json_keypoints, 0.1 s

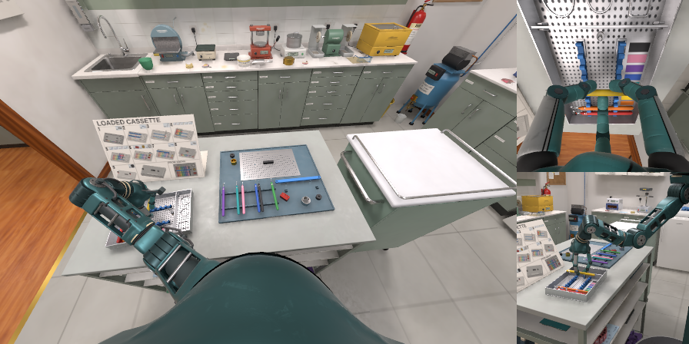R 397 445 73, -2 7 -100, -96 28 4, 20, tips 0 -20 153, 17 10 153, -14 8 153. Base. Camera 106 3 693, 63 2 -78, 3 -100 0
{"arm": {"points": [399.9, 437.4, 193.1, 416.7, 439.5, 72.6, 378.0, 450.9, 74.1], "thumb": [0.0, -19.9, 152.7], "index": [17.3, 10.0, 152.9], "middle": [-13.7, 7.9, 153.3]}, "base": [0.0, 0.0, 0.000]}

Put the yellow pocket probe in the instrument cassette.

{"arm": {"points": [385.4, 486.3, 191.8, 401.3, 490.9, 71.4, 364.1, 501.5, 73.1], "thumb": [0.0, -19.6, 152.7], "index": [17.0, 10.0, 152.9], "middle": [-12.2, 6.8, 152.0]}}
